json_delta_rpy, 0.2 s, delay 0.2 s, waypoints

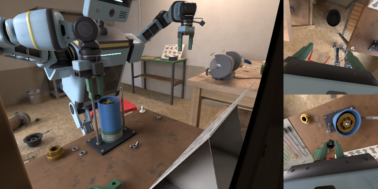R 461 -285 236, 1 0 -100, 6 100 0, 24. L 455 335 349, 0 0 -100, 0 -100 0, 110. Base. Camera 935 -555 422, -65 68 -34, 73 68 -2

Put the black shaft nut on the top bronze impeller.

{"right": {"position": {"x": -25.8, "y": 54.2, "z": 23.4}, "rotation": {"roll": -0.3, "pitch": 0.4, "yaw": 28.8}, "grip": 0.12}, "left": {"position": {"x": 0.1, "y": 0.3, "z": 0.0}}, "base": {"forward": -0.7, "left": -0.4, "turn_left": 0.0}}
